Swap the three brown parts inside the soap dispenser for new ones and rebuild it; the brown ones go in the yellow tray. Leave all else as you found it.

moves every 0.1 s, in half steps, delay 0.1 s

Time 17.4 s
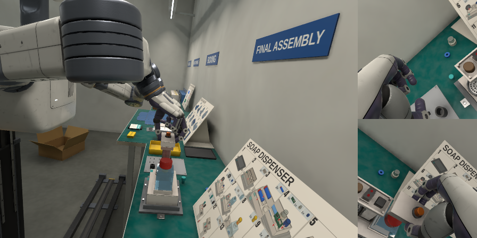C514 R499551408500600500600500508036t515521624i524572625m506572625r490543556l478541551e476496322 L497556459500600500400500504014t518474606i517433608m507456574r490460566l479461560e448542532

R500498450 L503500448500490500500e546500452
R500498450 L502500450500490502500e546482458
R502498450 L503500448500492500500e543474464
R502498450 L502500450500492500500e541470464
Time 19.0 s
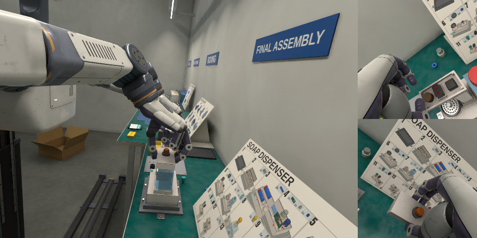C514 R500550372500600500600500508036t515521624i524572625m506572625r490543556l478541551e448501290 L498556438500600500400500493014t518474606i517433608m507456574r490460566l479461560e465533515

L500502500
L500504498
L498518498e497498506
L498534498e497490512
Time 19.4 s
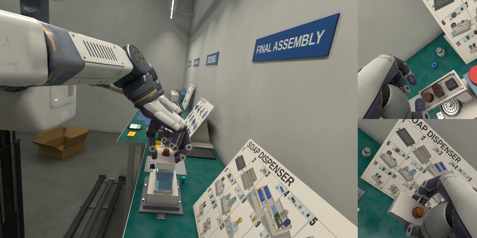C514 R500550372500600500600500508036t515521624i524572625m506572625r490543556l478541551e448501290 L498558438500600500400500492014t518474606i517433608m507456574r490460566l479461560e465533515

L498536500e495494512
L500530500e495504506
L500522500
L500522500
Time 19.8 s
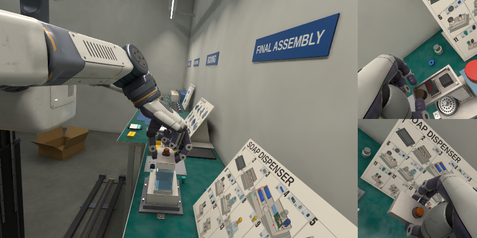C514 R500550372500600500600500508036t515521624i524572625m506572625r490543556l478541551e448501290 L498564438500600500400500492014t518474606i517433608m507456574r490460566l479461560e464534517

hold
L500506500
hold
Lt500495500i500504500
hold
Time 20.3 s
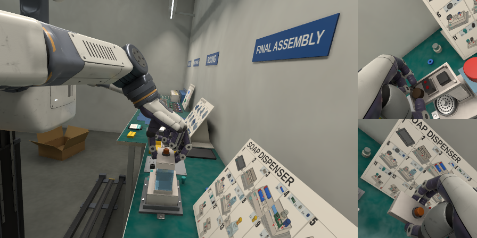C514 R500550372500600500600500508036t515521624i524572625m506572625r490543556l478541551e448501290 L498565437500600500400500492011t517471606i517435607m507456574r490460566l479461560e464534517

Li500504501
Lt500498500i500504501
Lt500502500i501504501
Rt502530491i498484496m500485495 Lt500504500i501505500
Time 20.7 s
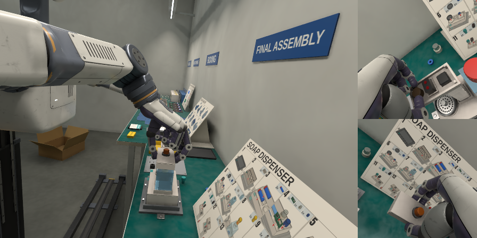C514 R500550372500600500600500508036t515521624i524572625m506572625r490543556l478541551e448501290 L498565437500600500400500492007t518469606i518438608m507456574r490460566l479461560e464534517

Li501505500
Li500505500
Li500502500
Lt500498500i500501499m500500499r500500499l500500499
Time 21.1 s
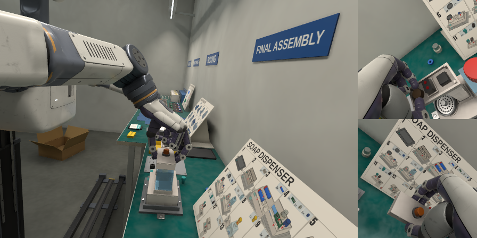C514 R500550372500600500600500508036t514521624i524572625m507572625r490543556l478541551e448501290 L498565437500600500400500492009t517473606i518442608m507456574r490460566l479461560e464534517

Lt500495499i500503498m500500497r500500497l501500497
hold
L500498500i501504498m500500497r500500497l501500497
L500490500m500500497r500500497
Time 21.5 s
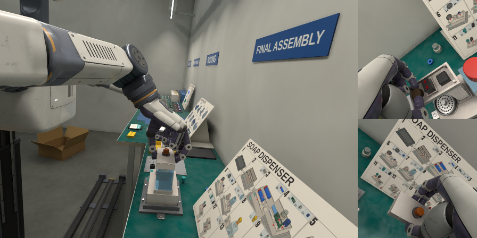C514 R500550372500600500600500508036t514521624i524572625m507572625r490543556l478541551e448501290 L498565437500600500400500493006t518469606i518441608m507456571r490460563l479461557e464534517

Rt503529491m499486495 L502482500m500500497r500500497l500500498
L500476500m500500497r500500497l500500498
L500472500
L500462500m500500497r500499498l500499498e510468497
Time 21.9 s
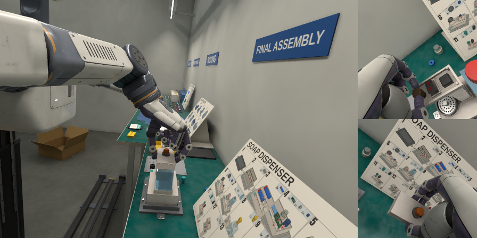C514 R500550372500600500600500508036t515521624i524572625m507572625r490543556l478541551e448501290 L498561437500600500400500493006t518469606i518441608m507456567r490460560l479461554e465533516

L502464500e510464501
Rt504530491i498484496 L500480500
R500500500 Lm500499499r499499499l500499499
L500500500
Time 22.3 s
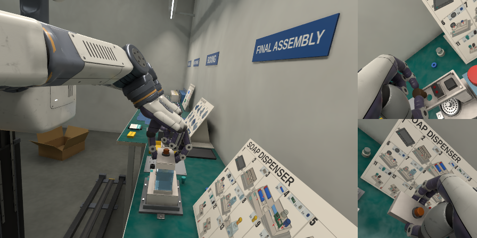C514 R500550372500600500600500508036t515521624i524572625m506572625r490543556l478541551e448501290 L498556437500600500400500492006t518469606i518441608m507456565r490459558l478459553e466528517

hold
L500498504
L495496530
L493494558
L491502574500500502500
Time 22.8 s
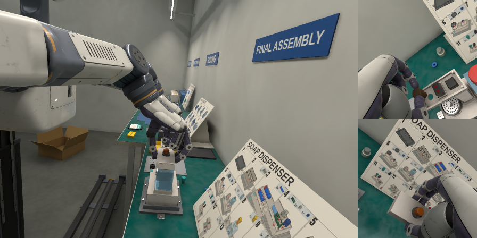C514 R500550372500600500600500508036t515521624i524572625m506572625r490543556l478541551e448501290 L498556441500600500400500492006t518469606i518441608m507455564r490459558l478459552e463528522

L492510572
L492518564
L495522562502500502500
L493534574e432496562
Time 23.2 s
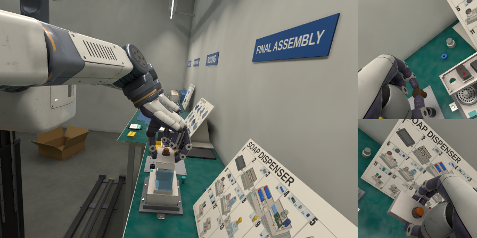C514 R500550372500600500600500508036t515521624i524572625m506572625r490543556l478541551e448501290 L496558455499600500400499493006t518469606i518441608m507455564r490459558l478459552e452529534

L494544590500500502500
L491552600500500502500
L489554603500500504500
L489556601
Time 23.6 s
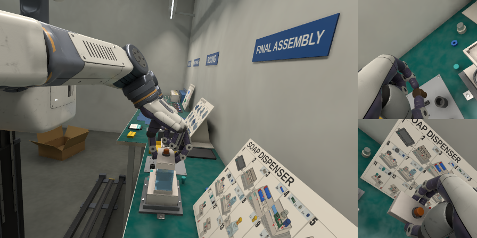C514 R500550372500600500600500508036t515521624i524572625m506572625r490543556l478541551e448501290 L495567472497600501400497493006t518469606i518441608m507455565r490459558l478459552e434528547

L491556600500498504500
L491558600
L491558600502500502500
L491560600502500502500
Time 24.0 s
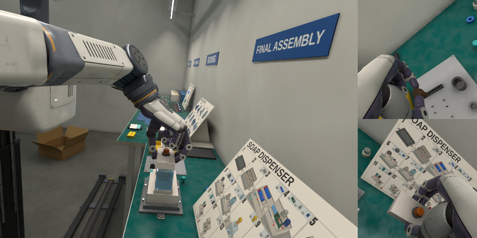C514 R500550372500600500600500508036t515521624i524572625m506572625r490543556l478541551e448501290 L493578492495600501400495492006t518469606i518441608m507455565r490459558l478459552e415524555

L491560598
L492562596500500502500
Rt502530490m500486495 L490560591
L491552578
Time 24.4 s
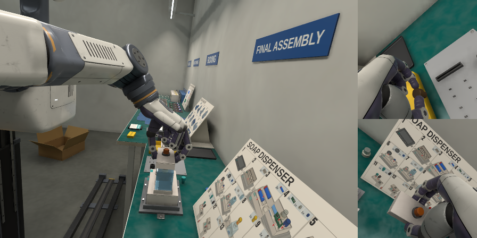C514 R500550372500600500600500508036t515521624i524572625m506572625r490543556l478541551e448501290 L491590511493600501401493492006t518469606i518441608m507455565r490459558l478459552e404520558

L495540560
L497522532500500500500
L499508512
hold
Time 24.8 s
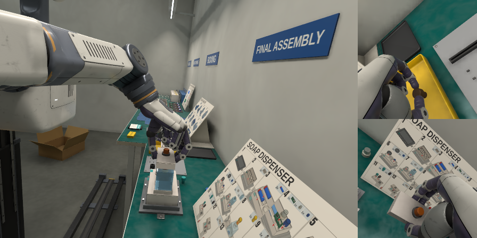C514 R500550372500600500600500508036t515521624i524572625m507572625r490543556l478541551e448501290 L490597522493600501401493492006t518469606i518441608m507455565r490459558l478459552e401519558

hold
L500520500
L500538500
L500544500
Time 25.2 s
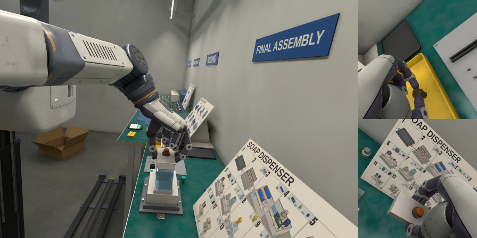C514 R500550372500600500600500508036t515521624i524572625m507572625r490543556l478541551e448501290 L490600522493600501401493492006t518469606i518441608m507455565r490459558l478459552e402520558

L502534500
L500526500
L500520500t500499499i501504498r500499500
Lt500499500i500501500
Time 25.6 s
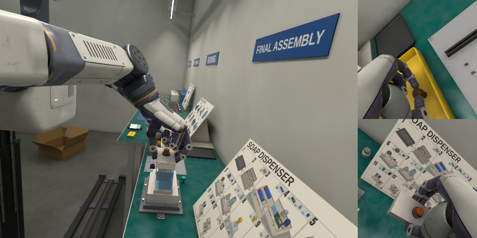C514 R500550372500600500600500508036t515521624i524572625m507572625r490543556l478541551e448501290 L490606522493600501401493492006t518469606i518441608m507455565r490459558l478459552e403522558

L500504500t500501500i500499500r500501500
Lt500504501i500497500r500501500
Lt499506500i499495499
Lt499509501i499490499m500501504r500500503l500501503
